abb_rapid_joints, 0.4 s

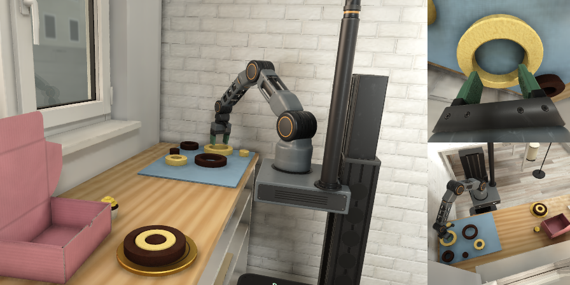R joints 47 47 84 0 42 0, 439 -408 67, 8 -10 -99, 74 68 0, 67. Torso joints 491. Base. Camera 85 1306 475, 21 -95 -23, -97 -23 5
MoveAbsJ [47.0,46.6,83.5,-0.3,42.5,0.5], vmax, fine, tool0;
g_MoveTo 66.6;
Set_torso [490.6];
Set_base [0.0,0.0,0.0];

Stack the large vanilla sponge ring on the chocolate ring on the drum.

MoveAbsJ [46.9,47.0,83.7,-0.4,41.8,0.6], vmax, fine, tool0;
